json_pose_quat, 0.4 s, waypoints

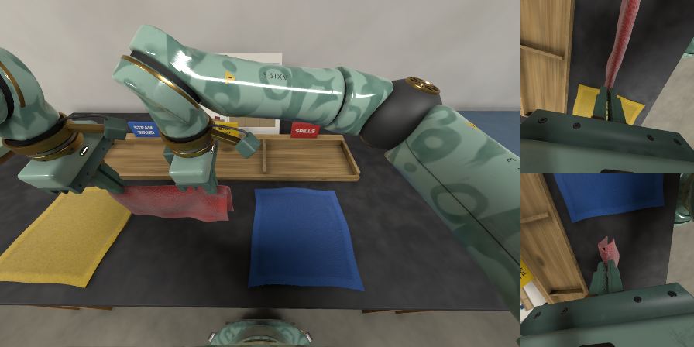R 392 100 167, 10 1 -100, -99 -3 -10, 6. L 389 289 168, 13 -1 -99, -99 -2 -13, 4. Base. Head 0 49. Camera 179 0 448, 66 0 -75, 0 -100 0
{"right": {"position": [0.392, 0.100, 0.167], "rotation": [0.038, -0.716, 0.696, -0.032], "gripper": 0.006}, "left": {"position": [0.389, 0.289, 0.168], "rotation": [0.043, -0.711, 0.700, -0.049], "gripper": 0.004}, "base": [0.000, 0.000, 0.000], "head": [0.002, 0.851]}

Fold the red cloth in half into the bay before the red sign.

{"right": {"position": [0.396, 0.100, 0.179], "rotation": [0.045, -0.716, 0.695, -0.043], "gripper": 0.007}, "left": {"position": [0.393, 0.289, 0.182], "rotation": [0.045, -0.712, 0.699, -0.051], "gripper": 0.000}, "head": [0.005, 0.850]}
